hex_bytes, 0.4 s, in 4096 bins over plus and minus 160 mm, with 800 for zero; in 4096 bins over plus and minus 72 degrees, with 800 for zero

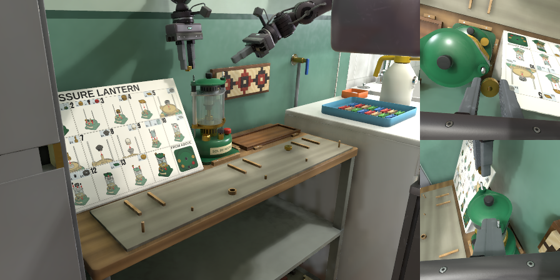R 85 116 1132, -79 50 -35, -40 0 91, 0. L -68 127 1053, 9 99 -8, -66 0 -75, 25. Base. Camera 433, 0 33 94, 100 0 0

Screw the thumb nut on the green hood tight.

800800800800800800FFF8B076F850800800800D60800800800
